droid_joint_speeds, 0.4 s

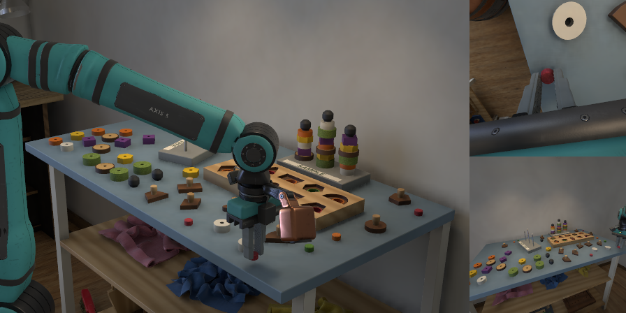R joints 26 -4 115 0 69 39, 542 -237 854, 0 0 -100, 91 42 0, 19. Camera 119 -1398 1512, 29 89 -34, 95 -31 1

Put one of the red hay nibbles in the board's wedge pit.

[-0.24, 0.10, -0.31, 0.00, 0.21, 0.24, 0.86]
